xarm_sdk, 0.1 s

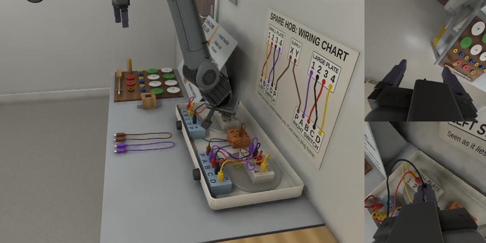R 303 -529 77, 57 40 -71, 57 -82 -1, 11. L 214 238 215, 0 0 -100, 0 -100 0, 94. Base. Camera -260 -1206 589, 42 73 -54, 87 -49 1
right.set_servo_cartesian([303.1, -528.5, 76.9, -179.6, -44.4, 34.2])
right.set_gripper_position(97)
left.set_servo_cartesian([214.4, 238.0, 214.9, 180.0, 0.0, 0.0])
left.set_gripper_position(850)
base.move(0.0, 0.0, 0.0)

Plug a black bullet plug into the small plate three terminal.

right.set_servo_cartesian([303.2, -528.4, 68.0, -179.9, -43.6, 34.1])
right.set_gripper_position(0)
left.set_servo_cartesian([214.5, 238.5, 215.1, 180.0, 0.0, 0.0])
base.move(0.0, -0.2, 0.0)
